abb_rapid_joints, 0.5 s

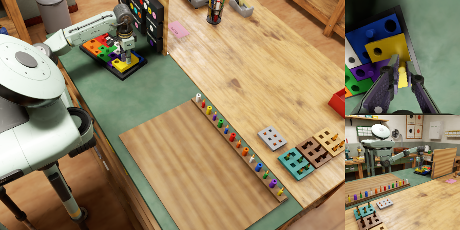R joints -92 107 73 98 -110 -103 -7, 597 310 976, 0 0 -100, -7 -100 0, 12. Torso joints 593. Base. Camera 130 -726 2079, 35 48 -81, 84 -54 4
MoveAbsJ [-91.8,106.8,73.2,97.6,-109.5,-103.5,-6.9], vmax, fine, tool0;
g_MoveTo 11.7;
Set_torso [593.3];
Set_base [0.0,0.0,0.0];

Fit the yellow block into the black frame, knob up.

MoveAbsJ [-92.0,106.3,73.9,98.6,-109.2,-102.7,-11.4], vmax, fine, tool0;
g_MoveTo 8.1;
Set_base [-0.2,0.1,0.0];
